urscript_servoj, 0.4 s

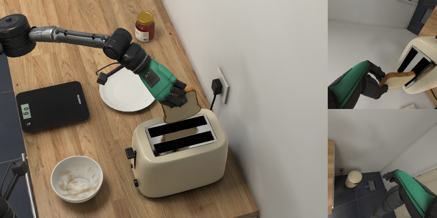R joints 124 18 -102 84 -93 76 -113, 540 12 352, 0 0 -100, 100 0 0, 96, tips 15 -12 123, 21 106 124, 4 106 125, -13 107 122, -28 104 102. L joints 80 77 -60 80 80 -52 -54, 583 558 319, 45 54 -71, -77 63 -1, 8, tips 15 -34 124, 24 -56 125, 6 -56 125, -10 -41 65, -22 -40 59. Torso joints 357. Camera 932 -283 1442, -26 55 -79, 89 46 3
servoj([2.1697, 0.3106, -1.7874, 1.4580, -1.6176, 1.3244, -1.9803]) # right
rq_move(0) # right
set_thumb([0.015, -0.012, 0.123]) # right
set_index([0.021, 0.106, 0.124]) # right
set_middle([0.004, 0.106, 0.125]) # right
set_ring([-0.013, 0.107, 0.122]) # right
set_little([-0.028, 0.104, 0.102]) # right
servoj([1.4015, 1.3525, -1.0429, 1.3915, 1.3878, -0.9162, -0.9354]) # left
rq_move(235) # left
set_thumb([0.015, -0.034, 0.124]) # left
set_index([0.024, -0.056, 0.125]) # left
set_middle([0.006, -0.056, 0.125]) # left
set_ring([-0.010, -0.041, 0.065]) # left
set_little([-0.022, -0.040, 0.059]) # left
set_torso([0.357])

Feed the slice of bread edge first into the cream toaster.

servoj([1.3882, 1.3724, -1.0471, 1.4495, 1.3654, -0.9082, -0.8826]) # left
rq_move(238) # left
set_index([0.024, -0.055, 0.125]) # left
set_little([-0.021, -0.040, 0.059]) # left
